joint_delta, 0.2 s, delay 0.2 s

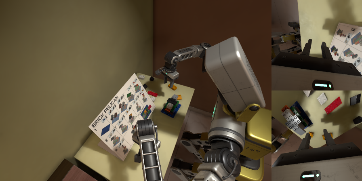R joints 99 49 -82 111 -79 102 0, 399 -188 148, 0 0 -100, 90 -44 0, 45. L joints 117 71 -94 124 -70 103 -41, 330 280 171, 0 0 -100, 99 -10 0, 33. Torso joints 245. Base. Camera 206 495 851, 38 -56 -73, -87 -49 -8

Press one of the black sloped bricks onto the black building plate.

R492487463289444488554500 L498501498501497498500500 T502 B500500500
